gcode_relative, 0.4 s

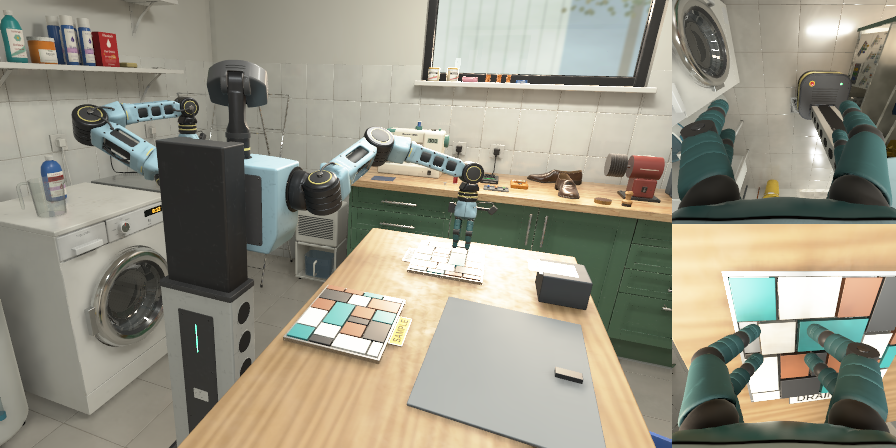R 417 -590 45, -13 -2 -99, -99 -1 13, 47, tips 19 -32 131, 19 32 131, -19 32 131, -19 -32 131. L 300 349 200, -1 1 -100, 0 -100 -1, 112, tips 19 66 131, 19 -66 131, -19 -66 131, -19 66 131. Base. Camera -899 -647 522, 89 33 -32, 36 -93 3

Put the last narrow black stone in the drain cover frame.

T1 G91 G1 X-72.3 Y-40.1 Z12.6 A-4.6 B-0.8 C0.2 S33.7
T1 M100 (thumb) 0.0 5.7 0.1
T1 M100 (index) 0.0 -4.9 0.1
T1 M100 (middle) 0.0 -3.7 0.1
T1 M100 (ring) 0.0 5.0 0.2
